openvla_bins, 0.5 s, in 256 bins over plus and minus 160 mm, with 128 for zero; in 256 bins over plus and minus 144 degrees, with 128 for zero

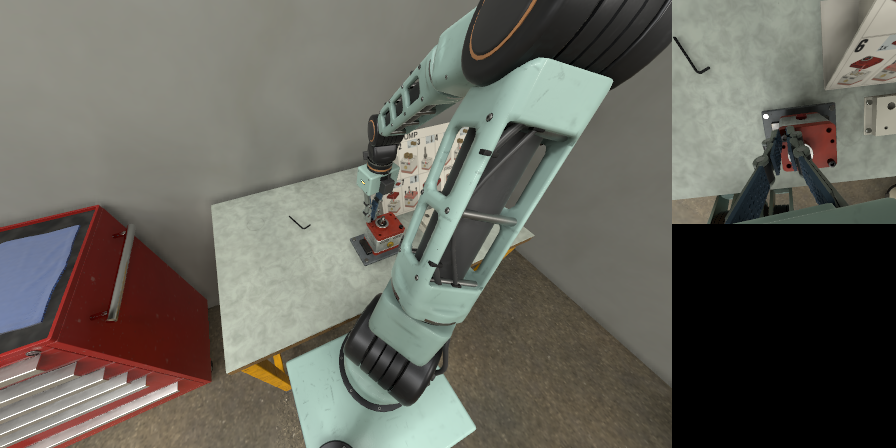R 110 -29 712, 0 65 76, 86 -39 33, 10. Base. Camera 662, 0 -65 -76

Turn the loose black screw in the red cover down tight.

125 132 125 128 94 88 0 128 128 128
